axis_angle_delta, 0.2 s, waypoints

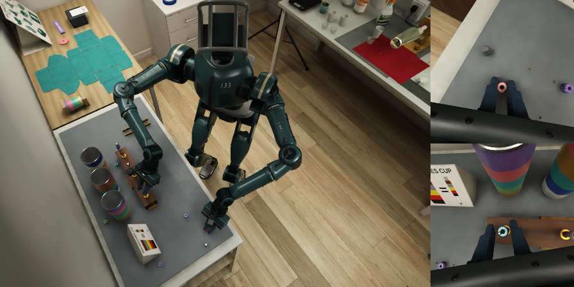R 614 -100 122, 48 -13 -86, -27 -96 0, 26. L 617 220 29, 48 -14 -87, -27 -96 1, 16. Base. Camera 921 413 1287, -48 -24 -84, -44 90 -1

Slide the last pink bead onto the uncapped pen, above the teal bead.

right position: -0.7 0.1 0.5
left position: -0.1 -1.2 1.4; rotation: 0.00 0.00 -1.00 0.5; gripper: 0.0
